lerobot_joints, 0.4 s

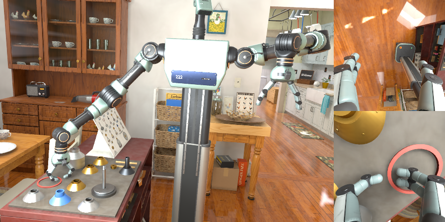R joints 15 37 33 42 -57 5, 376 -605 14, 3 -3 -100, 77 -64 4, 26, tips 0 -22 130, 12 21 131, -12 21 131. L joints 6 106 130 -74 84 -52, 358 374 500, 0 0 -100, 0 -100 0, 126, tips 0 75 145, 12 -74 147, -12 -74 147. Torso joints 938. Base. Camera 1445 175 667, -95 -22 -21, -24 97 5
{"right_j1.pos": 15.3, "right_j2.pos": 36.7, "right_j3.pos": 32.8, "right_j4.pos": 41.5, "right_j5.pos": -57.1, "right_j6.pos": 4.5, "right_grip.pos": 21, "right_thumb_x.pos": 0.0, "right_thumb_y.pos": -22.0, "right_thumb_z.pos": 129.7, "right_index_x.pos": 11.5, "right_index_y.pos": 21.2, "right_index_z.pos": 131.0, "right_middle_x.pos": -11.5, "right_middle_y.pos": 21.1, "right_middle_z.pos": 131.0, "left_j1.pos": 5.7, "left_j2.pos": 105.8, "left_j3.pos": 129.8, "left_j4.pos": -74.1, "left_j5.pos": 84.5, "left_j6.pos": -51.7, "left_grip.pos": 100, "left_thumb_x.pos": 0.0, "left_thumb_y.pos": 75.2, "left_thumb_z.pos": 145.4, "left_index_x.pos": 11.5, "left_index_y.pos": -74.1, "left_index_z.pos": 146.5, "left_middle_x.pos": -11.5, "left_middle_y.pos": -74.1, "left_middle_z.pos": 146.5, "t1.pos": 938.4, "forward.pos": 0.0, "left.pos": 0.0, "turn_left.pos": 0.0}

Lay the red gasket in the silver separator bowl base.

{"right_j1.pos": 16.4, "right_j2.pos": 36.5, "right_j3.pos": 30.8, "right_j4.pos": 41.3, "right_j5.pos": -56.4, "right_j6.pos": 3.6, "right_grip.pos": 21, "right_thumb_x.pos": 0.0, "right_thumb_y.pos": -22.0, "right_thumb_z.pos": 129.8, "right_index_x.pos": 11.5, "right_index_y.pos": 21.4, "right_index_z.pos": 131.1, "right_middle_x.pos": -11.5, "right_middle_y.pos": 21.4, "right_middle_z.pos": 131.1, "left_j1.pos": 5.3, "left_j2.pos": 106.7, "left_j3.pos": 129.8, "left_j4.pos": -73.7, "left_j5.pos": 83.6, "left_j6.pos": -51.9, "left_grip.pos": 100, "left_thumb_x.pos": 0.0, "left_thumb_y.pos": 75.2, "left_thumb_z.pos": 145.4, "left_index_x.pos": 11.5, "left_index_y.pos": -74.1, "left_index_z.pos": 146.5, "left_middle_x.pos": -11.5, "left_middle_y.pos": -74.1, "left_middle_z.pos": 146.5, "t1.pos": 938.4, "forward.pos": 0.0, "left.pos": 0.0, "turn_left.pos": 0.0}
